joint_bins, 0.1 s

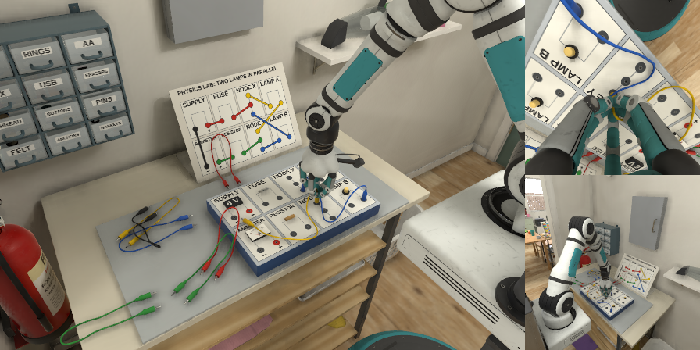R joints -22 30 120 -5 31 -54, 472 155 98, -1 -5 -100, 17 98 -5, 2, tips 0 -7 146, 8 -1 146, 5 8 146, -5 8 146, -8 -2 146. Torso joints 729. Base. Camera -129 710 811, 66 -41 -63, -52 -85 1

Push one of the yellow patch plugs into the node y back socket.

128 129 128 128 127 128 0 128 128 128 128 128 128 128 128 128 128 128 128 128 128 128 128 128 128 128
